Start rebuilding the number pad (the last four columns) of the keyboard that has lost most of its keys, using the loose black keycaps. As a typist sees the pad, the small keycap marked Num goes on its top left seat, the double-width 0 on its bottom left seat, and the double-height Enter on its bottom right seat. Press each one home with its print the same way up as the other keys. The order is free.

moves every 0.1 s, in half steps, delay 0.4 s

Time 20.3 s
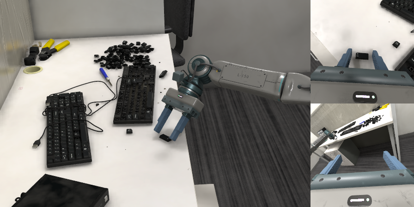C527 R651643777416530455468539586110e776637757 L505690566447569450431500572053e615651553

hold
hold
hold
hold
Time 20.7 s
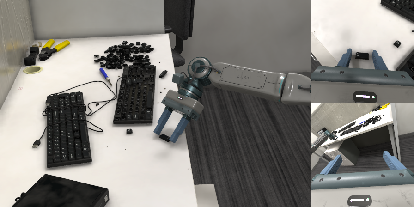C527 R651643777416530455468539586110e776637757 L505691566447569450431500572053e615651553

hold
hold
L502496501500500500496
hold
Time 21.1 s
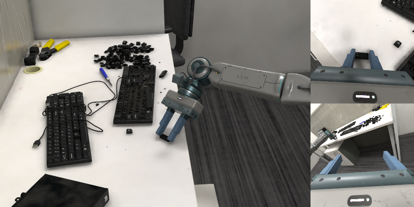C527 R651643777416530455468539586110e776637757 L505691566448569450430500572035e615651553

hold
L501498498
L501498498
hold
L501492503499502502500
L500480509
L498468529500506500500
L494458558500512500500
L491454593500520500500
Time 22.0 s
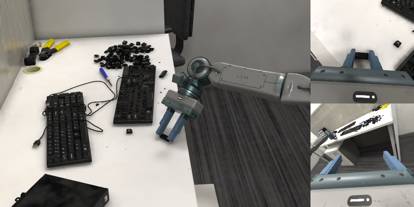C527 R651643777416530455468539586110e776637757 L505690566448569450430500572035e615652553

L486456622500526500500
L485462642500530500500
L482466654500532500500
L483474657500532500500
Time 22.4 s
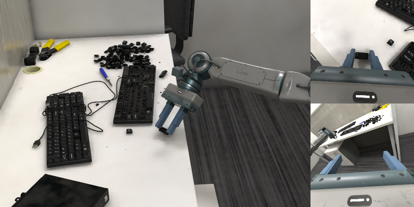C527 R651643777416530455468539586110e776637757 L504685574445568452435500576037e614652557

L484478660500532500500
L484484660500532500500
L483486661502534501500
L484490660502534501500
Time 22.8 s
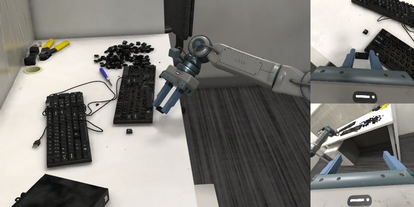C527 R651643777416530455468539586110e776637757 L502680597438569462448500585037e613656573

L484492660502534501500
L484496660499534502500
L485498662500534500500
L486504661500534500500
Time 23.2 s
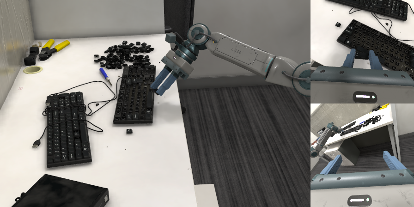C527 R651643777416530455468539586110e776637757 L499678622432569474464500593035e612658591

L486508661502534501500
L486514652502532501500
L489520637502528501500
L491524609502522501500
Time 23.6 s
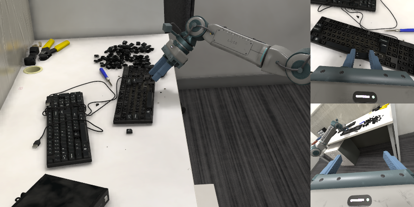C527 R651643777416530455468539586110e776637757 L496678648428569486482500598035e612655609

L496528575500516500500
L498524542500510500500
L499516518
hold
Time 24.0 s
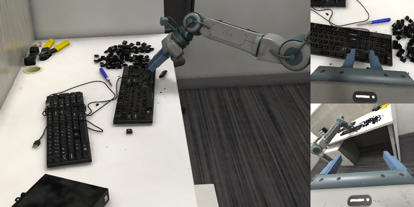C527 R651643777416530455468539586110e776637757 L494681671427568498497500600035e610650623

hold
hold
hold
L501500498
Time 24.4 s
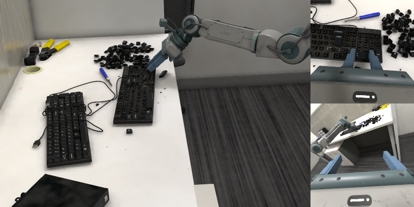C527 R651643777416530455468539586110e776637757 L494685677427568501502500600035e609648626

L501502498
L503508499
L501510498
L501510498
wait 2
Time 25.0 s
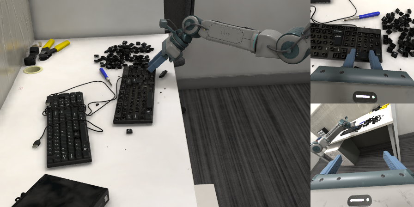C527 R651643777416530455468539586110e776637757 L494685677427568501502500600035e609648626

L502502496
hold
hold
L502498496
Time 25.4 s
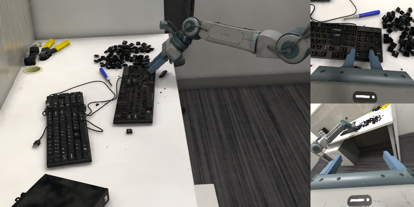C527 R651643777416530455468539586110e776637757 L494686677427568501502500600035e609648626

L502492496
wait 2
L499496497
L499500497
L499504497
L501504498
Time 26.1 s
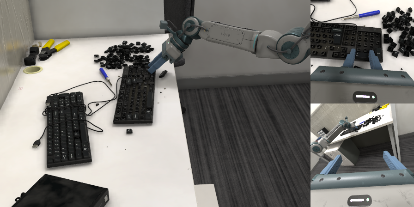C527 R651643777416530455468539586110e776637757 L494686677427568501502500600035e610648626

hold
L502500496
hold
hold
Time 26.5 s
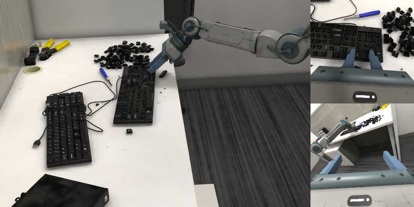C527 R651643777416530455468539586110e776637757 L494687677427568501502500600035e609648626

hold
hold
L501498498500500500510
hold
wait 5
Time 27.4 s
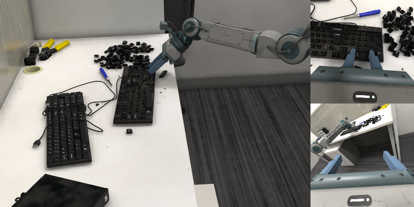C527 R651643777416530455468539586110e776637757 L494687677427568501502500600035e610648626

L501492498
L501486498
L500482500
L499482497
L499486497
hold
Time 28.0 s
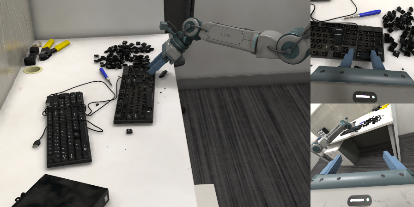C527 R651643777416530455468539586110e776637757 L494687677427568501502500600045e610648626

hold
L501498498500500500460
L501498498500500500460
L501498498500500500460
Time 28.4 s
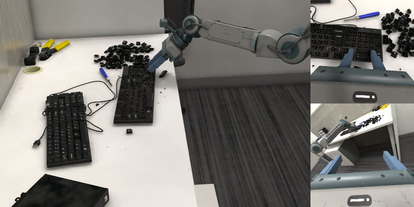C527 R651643777416530455468539586110e776637757 L494684677427568501502500600045e609648626

hold
L501496498502500501465
hold
L501498498
L500504496
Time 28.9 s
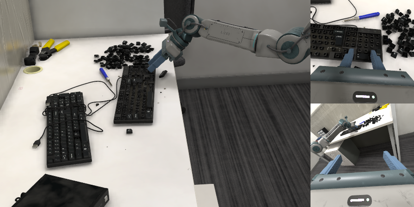C527 R651643777416530455468539586110e776637757 L494684677427568501502500600024e609648626

L500510496
L500516496499500497500
L502520496
L502520496500500496500
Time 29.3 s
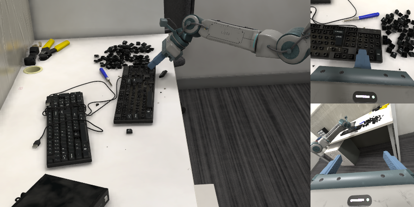C527 R651643777416530455468539586110e776637757 L494684677427568501502500600000e610648626

L503522495500500496500
L502524496
hold
hold
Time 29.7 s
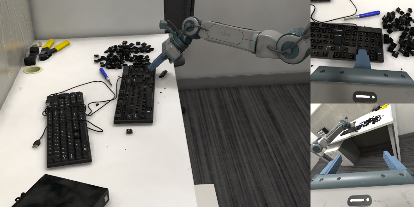C527 R651643777416530455468539586110e776637757 L494686677427568501502500600000e609648626

hold
hold
L503522495
L503524495498500495500
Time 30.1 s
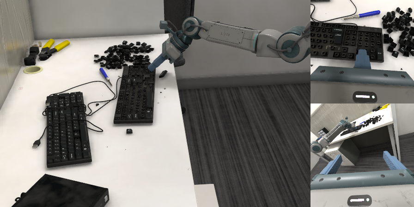C527 R652643777416530455468539586110e776637757 L494686677427568502502500600000e609647626

L503530495
L503538495498500492500
L503546495499500490500
L504554493497500489500
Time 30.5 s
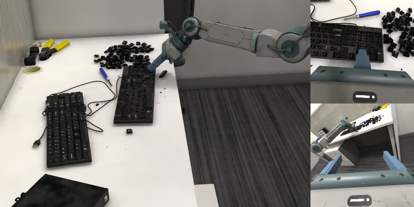C527 R652643777416530455468539586110e776637757 L494686677427568502502500600000e609647626

L505562491498500487500
L506568489496498486500
L506570489
hold
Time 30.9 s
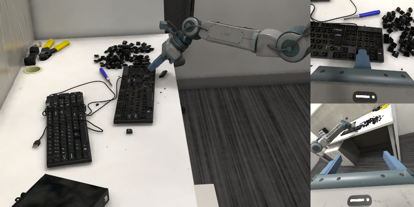C527 R652643777416530455468539586110e776637757 L494686677427569502502500600000e608647626

hold
hold
L501530494498500495500
L499494497500500500500
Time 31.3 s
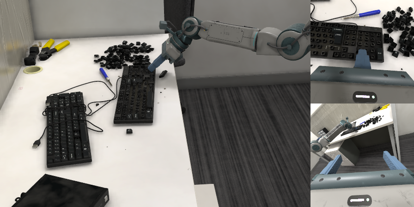C527 R653643777416529455468539586110e775637757 L494686677427569501501500600000e608646627

L498476492
L493462483
L493446453500500500500
L495440420502498501534
L490450383
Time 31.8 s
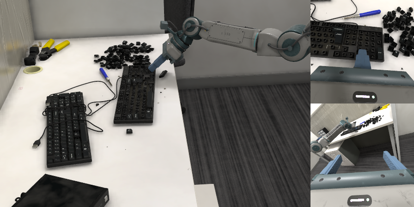C527 R652643777416530455468539586110e776637757 L494686677427568501501500600000e609648626

L483464359502496501500
L477478344
L476484339499496502500
L479488336499496502500
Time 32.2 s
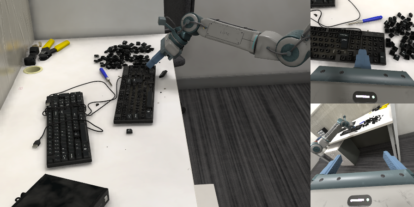C527 R652643777416530455468539586110e776636757 L493679670427568501501500600000e609651618

L479492336499496502500
L479498336499496502500
L479502336499496502500
L479508336500496500500
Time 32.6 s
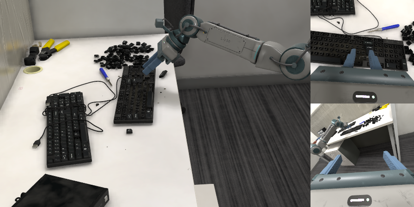C527 R651643777416530455468539586110e776637757 L489676646427568500499500600034e607654599

L479510336500496500500
L478516338500496500500
L479520341499496502500
L482526352501496503500
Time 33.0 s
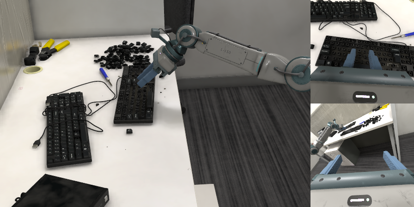C527 R651643777416530455468539586110e776637757 L486675620426567498497500600034e606652577

L485528369501496503500
L489530403
L493528437
L498520467500498500500
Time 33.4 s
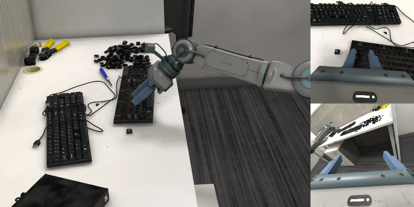C527 R651643777416530455468539586110e776637757 L482678594426567496495500600034e606647558

hold
hold
hold
hold
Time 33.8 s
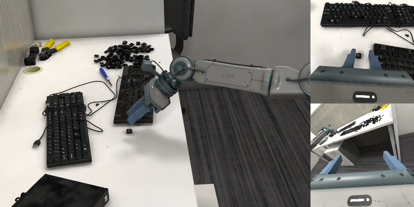C527 R651643777416530455468539586110e776637757 L480683579425566496493499600034e606644551

hold
hold
L502498501
hold
L501496503
